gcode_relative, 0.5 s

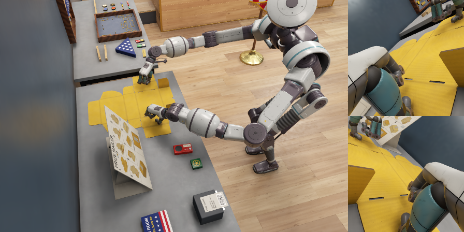R 962 -222 15, 22 26 -94, 61 71 34, 5, tips 22 28 133, 30 52 80, 8 54 93. L 939 103 15, 26 -21 -94, -72 61 -34, 4, tips 23 -28 133, 30 -52 80, 8 -54 93. Base. Camera 967 1316 1303, -9 -68 -72, -99 16 -2

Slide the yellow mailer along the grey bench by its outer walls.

T1 G91 G1 X-59.6 Y8.0 Z-0.1 A0.2 B0.1 C-2.0 S7.1
T2 G91 G1 X-47.7 Y7.9 Z0.4 A-0.2 B-0.3 C-2.0 S6.9
